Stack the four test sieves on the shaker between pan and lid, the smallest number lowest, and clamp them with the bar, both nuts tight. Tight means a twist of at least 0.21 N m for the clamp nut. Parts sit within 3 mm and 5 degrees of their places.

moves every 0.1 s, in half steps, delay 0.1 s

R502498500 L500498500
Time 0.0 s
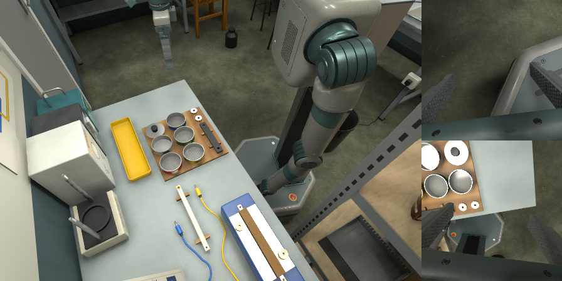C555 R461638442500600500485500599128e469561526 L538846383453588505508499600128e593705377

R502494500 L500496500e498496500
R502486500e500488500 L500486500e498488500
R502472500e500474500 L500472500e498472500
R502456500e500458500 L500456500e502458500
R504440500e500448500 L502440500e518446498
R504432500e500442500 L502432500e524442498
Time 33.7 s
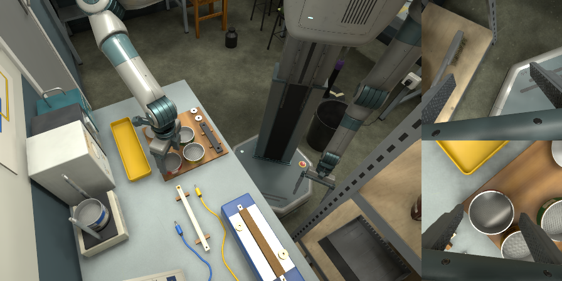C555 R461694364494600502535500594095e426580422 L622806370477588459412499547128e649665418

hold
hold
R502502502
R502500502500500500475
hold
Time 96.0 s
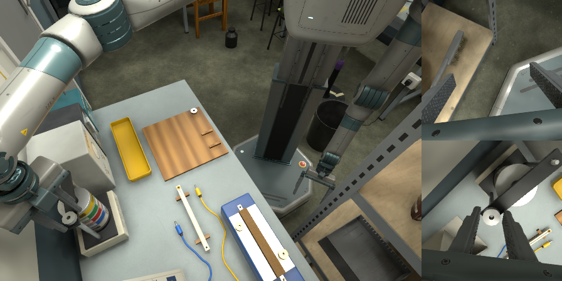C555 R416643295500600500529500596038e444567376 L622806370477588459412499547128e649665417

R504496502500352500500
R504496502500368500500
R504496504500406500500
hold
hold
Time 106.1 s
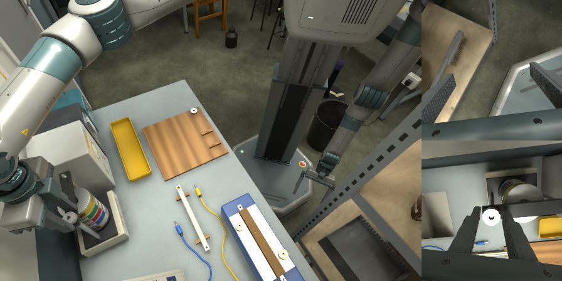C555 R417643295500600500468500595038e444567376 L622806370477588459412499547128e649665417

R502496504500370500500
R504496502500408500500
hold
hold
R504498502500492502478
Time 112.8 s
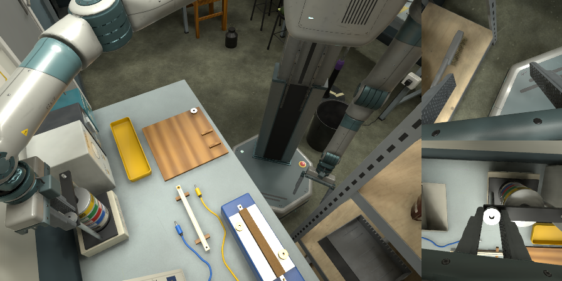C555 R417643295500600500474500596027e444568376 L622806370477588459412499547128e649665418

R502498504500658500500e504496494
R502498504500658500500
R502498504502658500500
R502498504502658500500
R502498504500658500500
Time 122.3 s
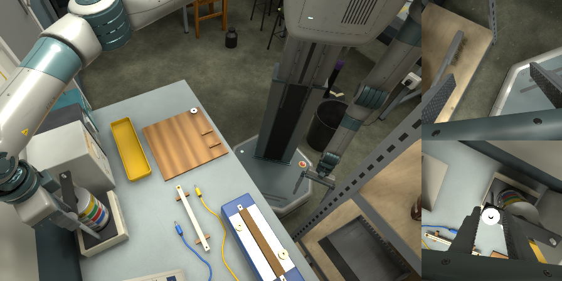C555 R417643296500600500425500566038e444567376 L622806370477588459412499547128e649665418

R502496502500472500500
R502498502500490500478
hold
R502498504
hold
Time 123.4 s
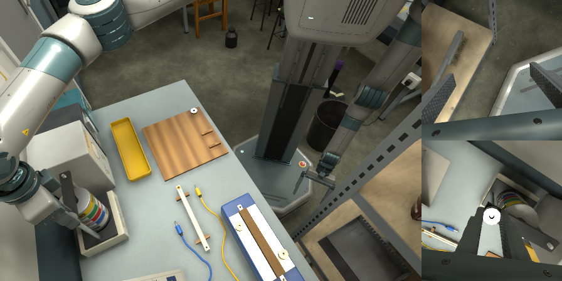C555 R417643295500600500430500572027e444567376 L622806370477588459412499547128e649665418

R500498504500654500500
R500498504500656500500
R500498504500658500500
R500498506500658500500
R500498506500660500500
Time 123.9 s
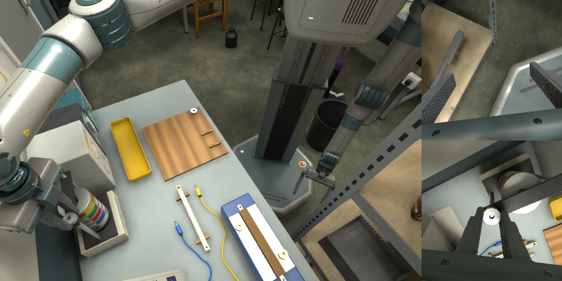C555 R417643295500600500521500598027e444568376 L622806370477588459412499547128e649665418

R500498506500660500500e504494492
R500498506500660500500
R502498506500658500500
R502498506500658500500
R502498506500650500500
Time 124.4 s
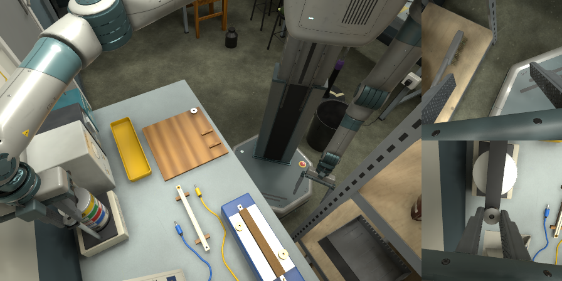C555 R417644295500600500595500531027e444567376 L622806370477588459412499547128e649665418

R502498506500638500500
R502498506500602500500
hold
hold
R502498506500512500500
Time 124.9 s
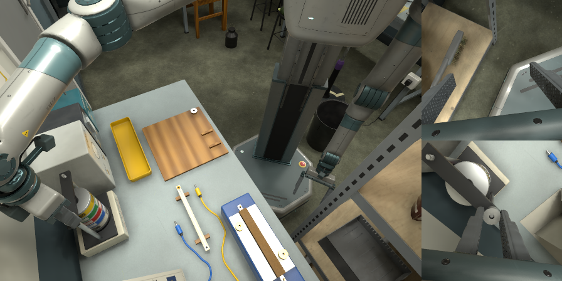C555 R417644295500600500588500452027e444567376 L622806370477588459412499547128e649665418

hold
hold
hold
R504496504500500500500
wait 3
R504496502
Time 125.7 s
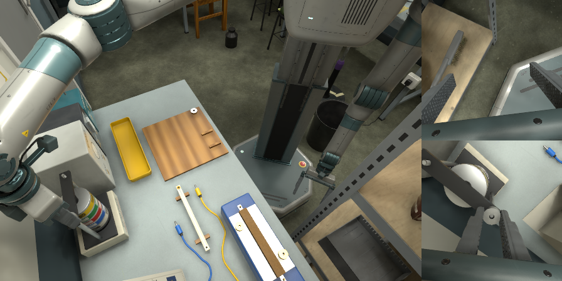C555 R417644295500600500586500448027e444567376 L622806370477588459412499547128e649665418

hold
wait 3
R504496504500500500515
R504496504500500500511
hold
hold
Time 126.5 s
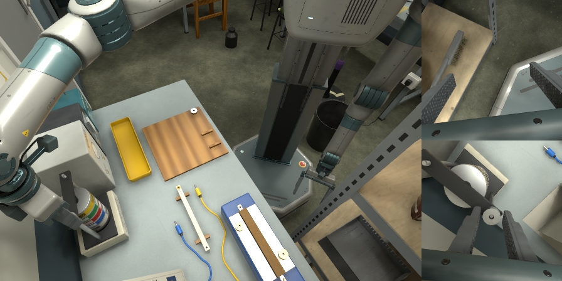C555 R417643295500600500586500448038e444567376 L622806370477588459412499547128e649665418

R502498502500484500500
R502498504500452500500
R502498504500414500500
R502498504500380500500
R502498504500360500500
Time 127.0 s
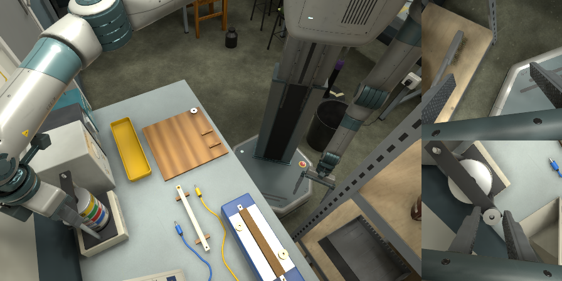C555 R417644295500600500596500473038e444567376 L622806370477588459412499547128e649665418

R502496504500350500500
R502496502500346500500
R504496502500344500500
R504496502500344500500
R504496502500342500500
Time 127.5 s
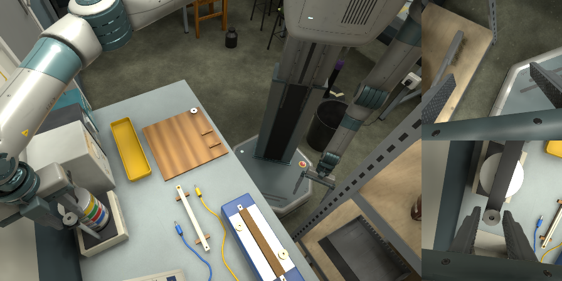C555 R416644296500600500575500566038e444567376 L622806370477588459412499547128e649665418

R502498504500342500500
R504498502500342500500
R504498502500344500500
R504496502500344500500
R504496502500348500500
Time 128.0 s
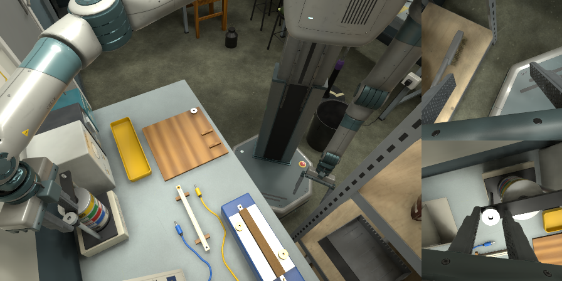C555 R416644296500600500481500598038e444567376 L622806370477588459412499547128e649665418

R504496502500358500500
R502496502500384500500
R502496502500426500500
hold
hold
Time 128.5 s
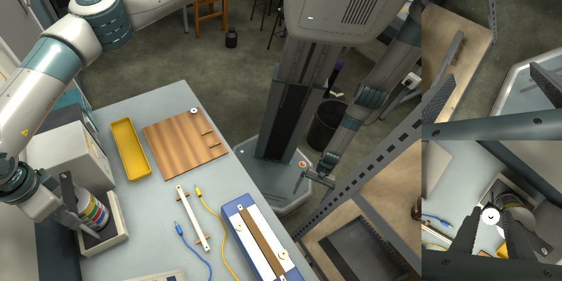C555 R416644296500600500417500555038e444567376 L622806370477588459412499547128e649665418

R504498504500494502478
hold
R502498504
R502498504500500500500
R502498504500518500500
R502498504500556500500
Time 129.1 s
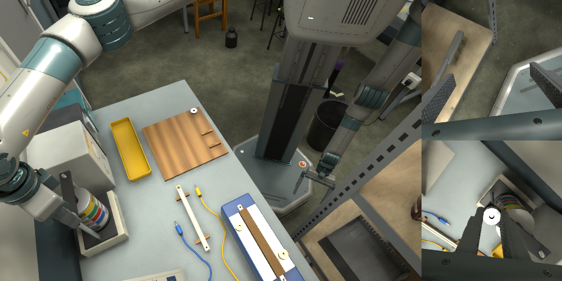C555 R417644295500600500414500552027e444567376 L622806370477588459412499547128e649665418

R502498504500596500500
R502498504500626500500
R502498504500644500500
R502498504500652500500
R502498504500656500500
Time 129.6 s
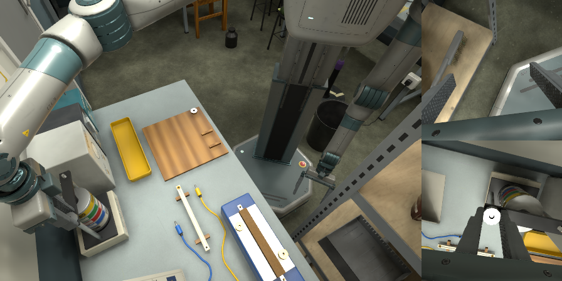C555 R417644295500600500456500590027e444568376 L622806370477588459412499547128e649665418

R500498506500658500500
R500498506500658500500
R500498506500658500500
R500498506500656500500
R502498506500648500500e504498492
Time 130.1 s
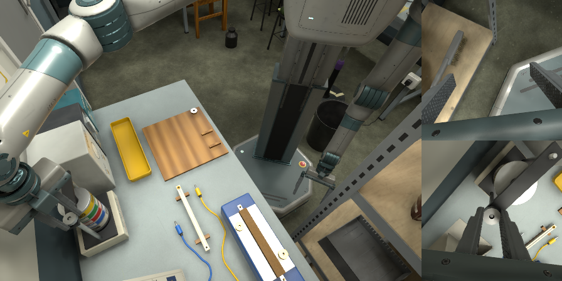C555 R417644295500600500555500584027e444568376 L622806370477588459412499547128e649665418

R502498506500624500500
R502498506500582500500
R502498506500544500500
hold
hold
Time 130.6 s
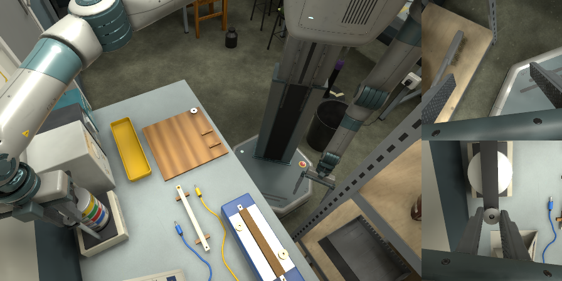C555 R417644295500600500597500526027e444567376 L622806370477588459412499547128e649665417

hold
hold
R504496504500500500500
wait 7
R504496504500500500514
R504496504500500500511
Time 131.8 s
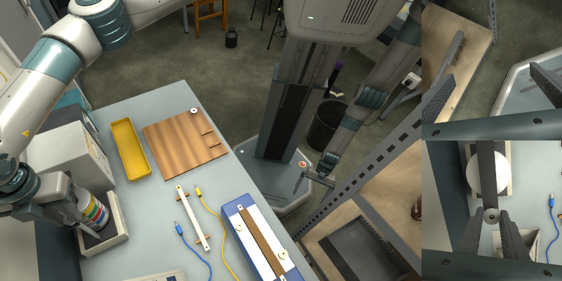C555 R417644295500600500597500523027e444567376 L622806370477588459412499547128e649665417

R504496502500494500500
R502498502500458500500
R502498504500416500500
R500498506500380500500
R502498506500370500500
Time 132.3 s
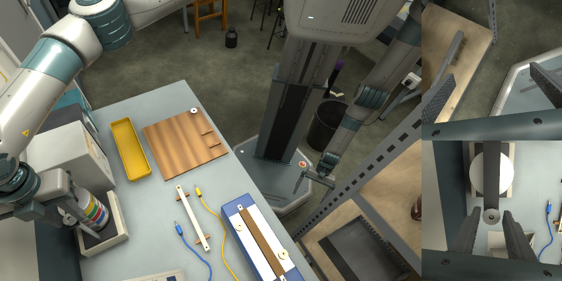C555 R417644295500600500592500539038e444567376 L622806370477588459412499547128e649665417

R502496504500400500500
R504496502500440500500
hold
R504496502500490502478
hold
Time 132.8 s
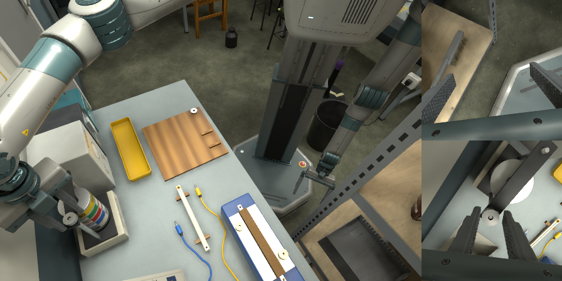C555 R417644296500600500554500584038e444568376 L622806370477588459412499547128e649665417

hold
R502498504500500500500
R502498504500504500500
R504498504500526500500
R504498504500554500500
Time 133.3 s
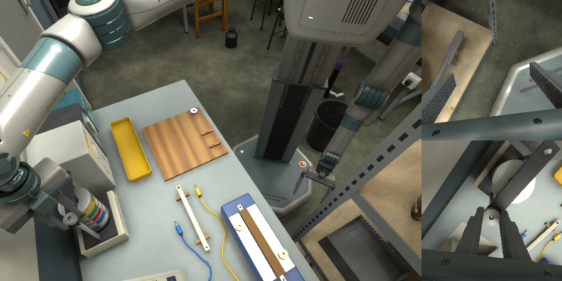C555 R417644295500600500554500584027e444567376 L622806370477588459412499547128e649665417

R502498504500590500500
R502498504500620500500
R502498504500642500500
R502498504500648500500
R502498504500634500500
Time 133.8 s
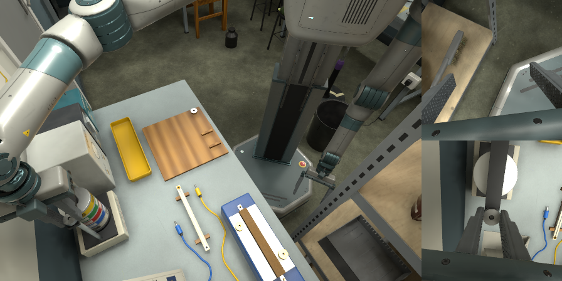C555 R417644296500600500594500533027e444568376 L622806370477588459412499547128e649665417

R502498504500614500500
R502498504500592500500
R502498504500576500500
R500498504500562500500
R500498504500548500500
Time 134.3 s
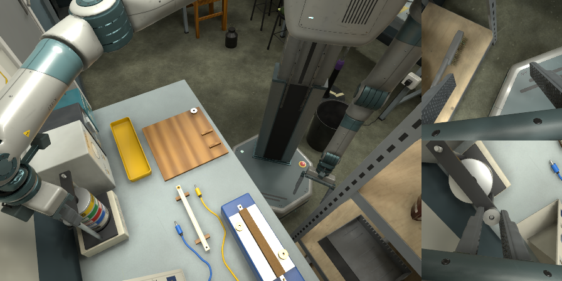C555 R417644296500600500594500465027e444568376 L622806370477588459412499547128e649665417

R500498504500534500500
R500498504500524500500
hold
hold
R500498504500506500500
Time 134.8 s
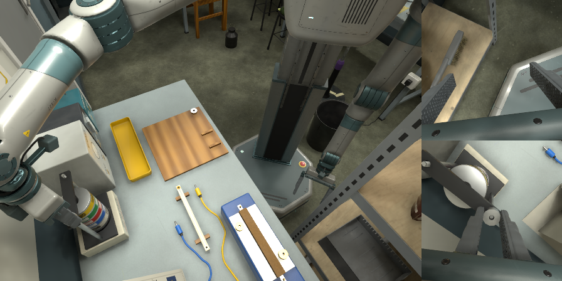C555 R417644296500600500585500448027e444568376 L622806370477588459412499547128e649665417

hold
hold
hold
R502498502500500500500
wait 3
R502498502500500500519
hold
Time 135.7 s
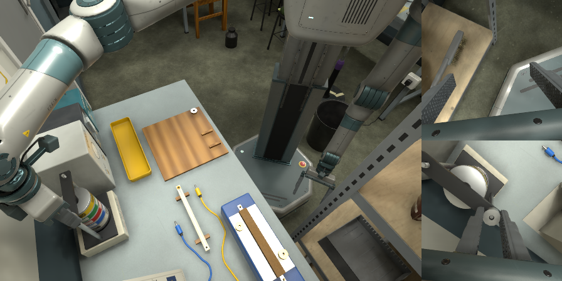C555 R417644296500600500585500447027e444568376 L622806370477588459412499547128e649665417

hold
hold
R506492502
R504480506
R504464510500502500500
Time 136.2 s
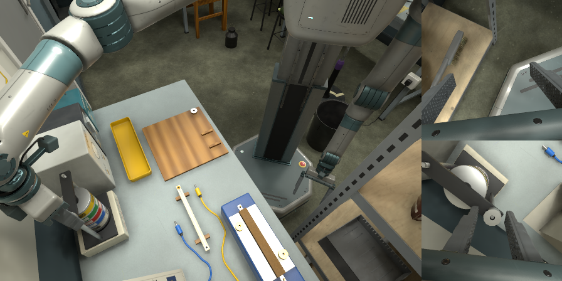C555 R417644296501600500585500447046e444568376 L622806370477588459412499547128e649665417

R512458532
R527462562500500500500
R541474596500480500500
R553486621500458500500
R559498635500440500500
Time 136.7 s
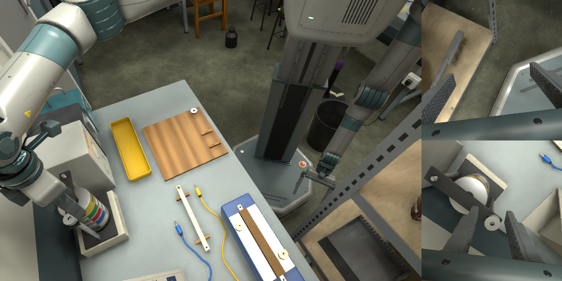C555 R420638302500600500585500448046e437565386 L622806370477588459412499547128e649665417

R563506641500434498500
R565512643502434498500
R565516643502438498500
R565520643502442498500
R565524643502446498500
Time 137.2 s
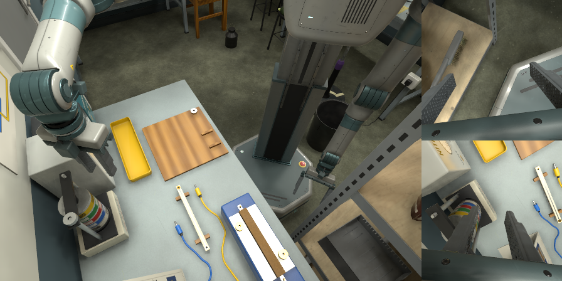C555 R431639328499600499599501485046e426565413 L622806370477588459412499547128e649665417

R565528641502446498500
R565534641502448498500
R563538639502448498500
R563542637502448498500
R563544637502448498500
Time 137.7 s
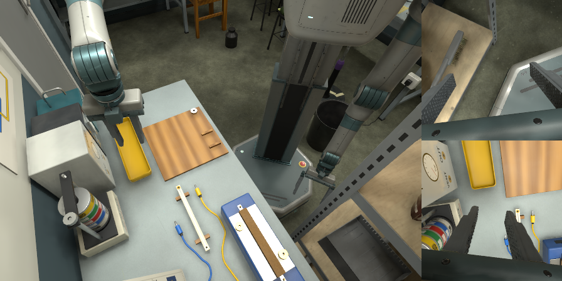C555 R443645354499600499598501520046e423565435 L622806370477588459412499547128e649665417

R561548635502448498500
R561552633502450498500
R559556633502452498500
R559558631500452498500
R559560629500452498500
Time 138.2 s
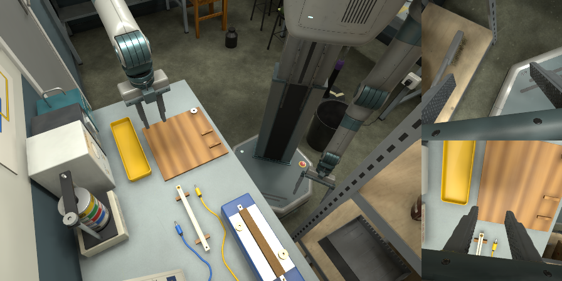C555 R455655379499600500586501552046e424563453 L622806370477588459412499547128e649665417

R559562627500452498500
R559566627500450500500
R557570625502446500500
R557572623502440500500
R555574621502438498500
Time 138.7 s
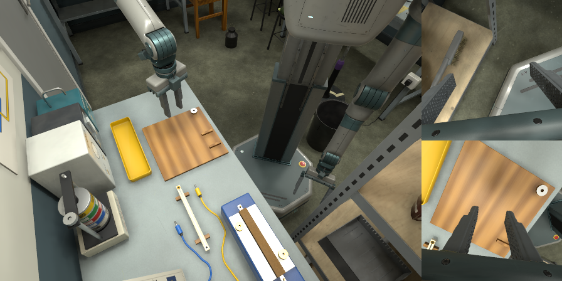C555 R466668403499600500564501577046e426560465 L622806370477588459412499547128e649665417

R555576621500440498500
R551580614500454498500
R547580604
R539574580
R527562556
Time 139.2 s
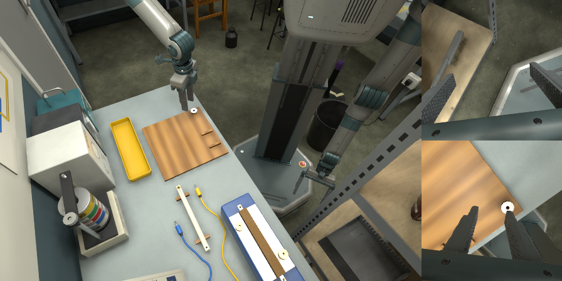C555 R476684424500600500534500594046e426562466 L622806370477588459412499547128e649665417

R518542532
hold
hold
hold
hold
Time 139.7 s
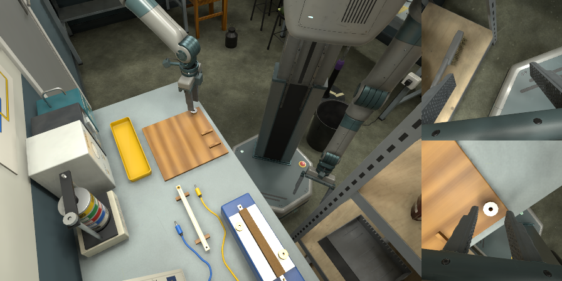C555 R480692431500600500532500595046e426567463 L622806370477588459412499547128e649665417

hold
hold
hold
R500500498
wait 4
R502518500
R502540500500498500500
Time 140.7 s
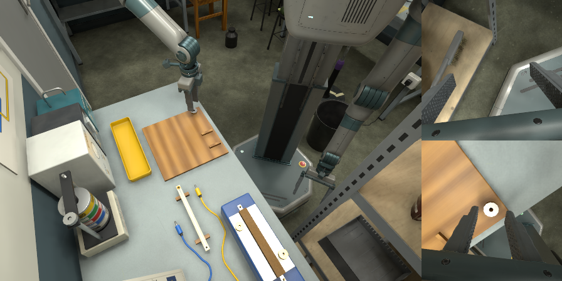C555 R479692431500600500532500595046e426568463 L622806370477588459412499547128e649665417

R504554500
R502556500
R504540500500498502500
hold
hold
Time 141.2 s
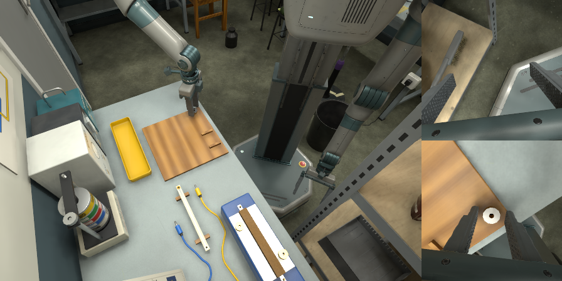C555 R479701431500600500531500595046e426574459 L622806370477588459412499547128e649665417

R502500502500500500471
hold
hold
hold
hold
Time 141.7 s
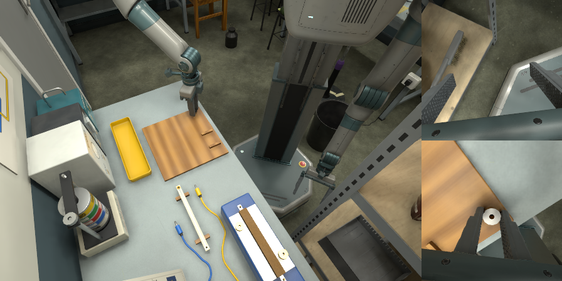C555 R480702431500600500531500595029e426575458 L622806370477588459412499547128e649665417

hold
R500480498
R496458492
R482432474
R468414454500498500500
R455402432500486500500
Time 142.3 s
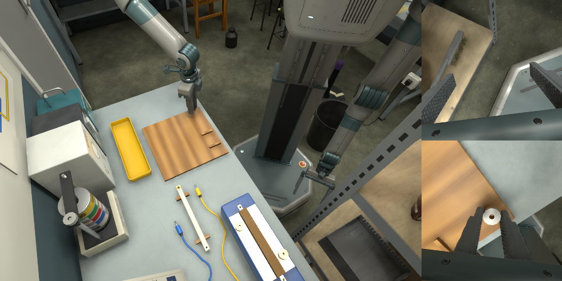C555 R478696429500600500531500595029e426572460 L622806370477588459412499547128e649665417

R447400419500474500500
R441402409500462500500
R439404405498458500500
R437406401498458500500
R435408401498460500500
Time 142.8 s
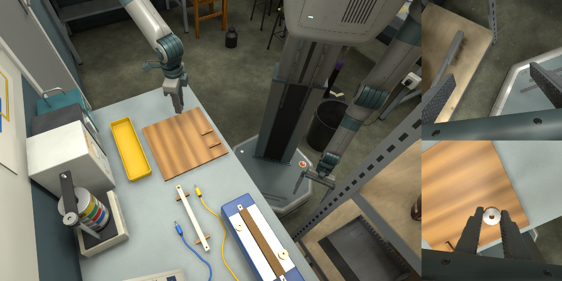C555 R466678413500600500512500599029e426560467 L622806370477588459412499547128e649665417

R433410399500462500500
R433412397500462500500
R433414397500462500500
R431418395498462502500
R431422393498464502500
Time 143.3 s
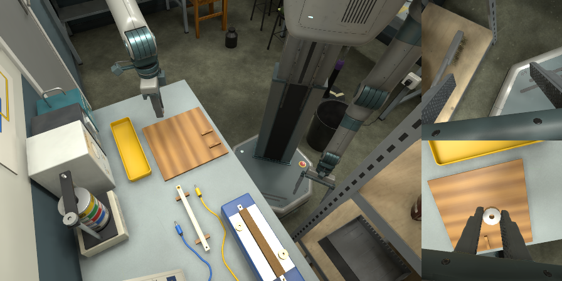C555 R452661394501600500487500599029e426558466 L622806370477588459412499547128e649665417

R429424391498464502500
R427428391500462500500
R427432389500462500500
R425438387500462500500e491524418
R425442385500462502500e493518410
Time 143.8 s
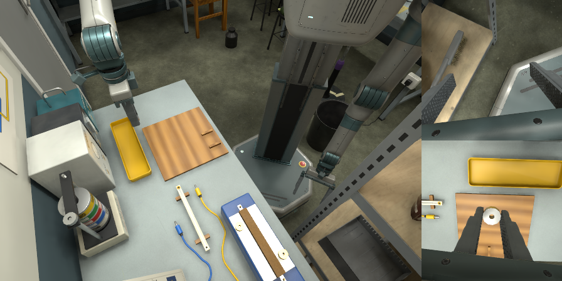C555 R437648373501600500462500593029e424562456 L622806370477588459412499547128e649665417

R423446385498460502500e497514402
R423448383498458502500e501516396
R421454383498456502500e505516390
R421460381500454502500
R421466381500446502500
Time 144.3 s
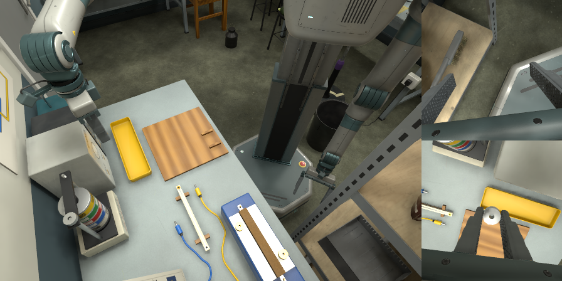C555 R421638351501600500439501579029e423565438 L622806370477588459412499547128e649665417

R421474381500440504500
R423488385498452504500
R431502395498470504500
R447518421
R466528450
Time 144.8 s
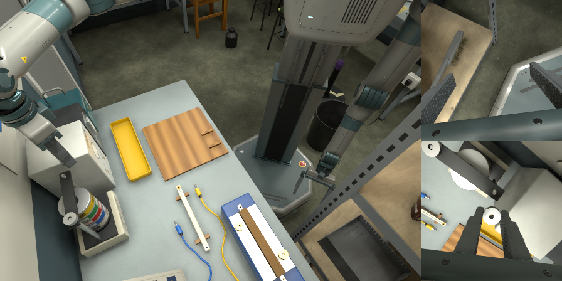C555 R406635329502600500418501557029e426568413 L622806370477588459412499547128e648664416

R482526476
hold
hold
hold
hold
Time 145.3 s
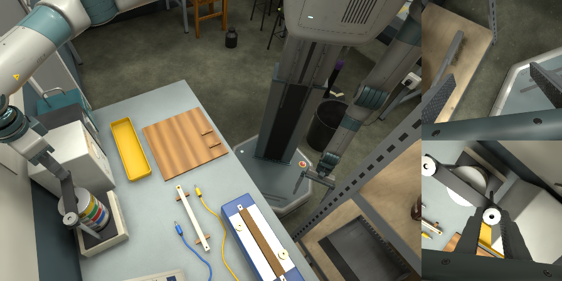C555 R402639324500600500417500556029e429570405 L622806370477588459412499547128e648664416

hold
R502500502
R502504502
R502508504
R504510502
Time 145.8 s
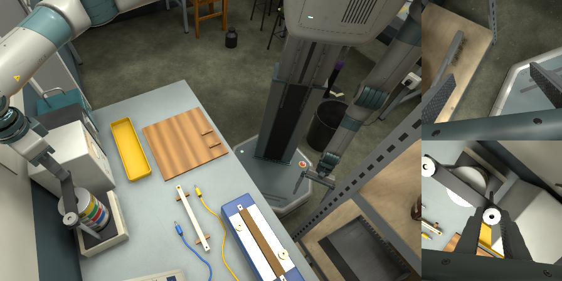C555 R402640324500600500417500556029e429570405 L622806370477588459412499547128e648664416

R504512502
R504512502
R504496502
hold
hold
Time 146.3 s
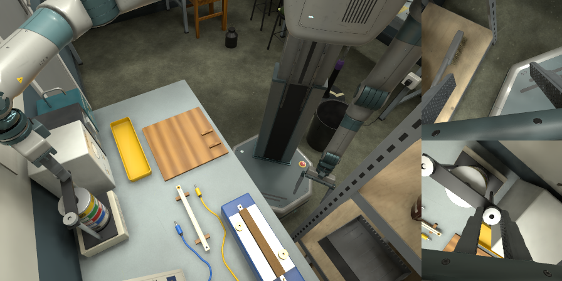C555 R402641324500600500417500556029e429571405 L622806370477588459412499547128e648664416

hold
hold
hold
R502496502
R502498502
R502502502
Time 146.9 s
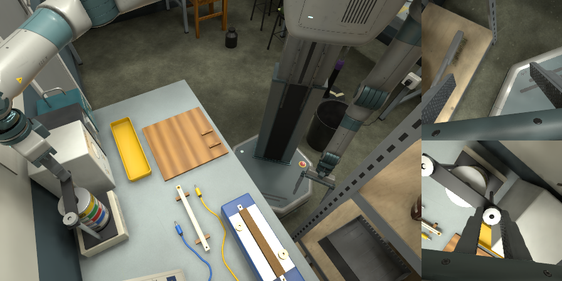C555 R402641324500600500417500556029e429570405 L622806370477588459412499547128e648664416

R504506502
R504510502500500502500
R504514502
R502498502500500500500
hold
hold
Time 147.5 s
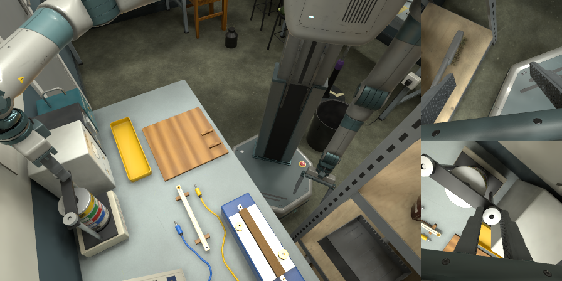C555 R402641324499600499417500556029e429571405 L622806370477588459412499547128e648664416

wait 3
R504498502
R504502502
R504506502
R504508502
R506512502
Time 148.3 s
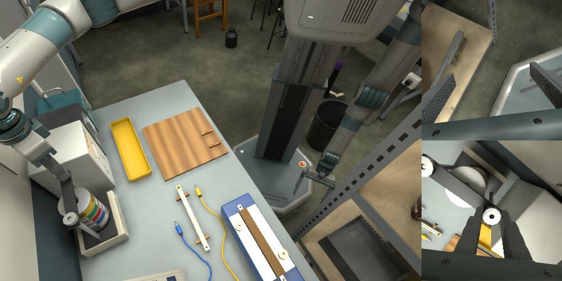C555 R402641324500600499417500556029e429571405 L622806370477588459412499547128e648664416

R506516502502500502500
R502498502500500500500
hold
hold
hold
